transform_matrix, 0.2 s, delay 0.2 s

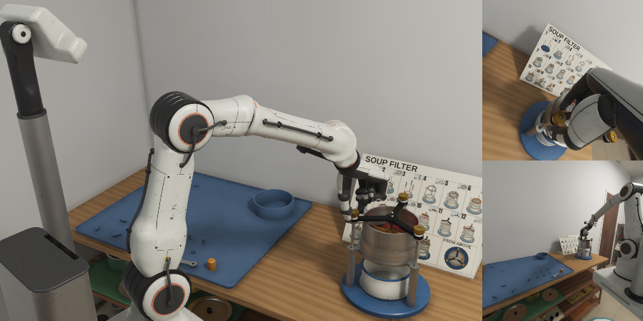R 659 -90 270, -1 -1 -100, 100 1 -1, 22, tips 22 37 177, 22 96 178, 9 63 103, -14 57 93, -31 57 83. Base. Camera -442 -795 1036, 63 65 -42, 71 -71 -4
matrix: -0.006 1.000 -0.011 0.659 1.000 0.006 -0.008 -0.090 -0.008 -0.011 -1.000 0.270; gripper: 0.022; thumb: 0.022 0.037 0.177; index: 0.022 0.096 0.178; middle: 0.009 0.063 0.103; ring: -0.014 0.057 0.093; little: -0.031 0.057 0.083
base: 0.000 0.000 0.000

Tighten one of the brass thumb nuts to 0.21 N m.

matrix: -0.004 1.000 -0.010 0.658 1.000 0.004 -0.008 -0.090 -0.008 -0.010 -1.000 0.275; gripper: 0.024; thumb: 0.022 0.035 0.177; index: 0.022 0.098 0.178; middle: 0.009 0.062 0.105; little: -0.030 0.055 0.084
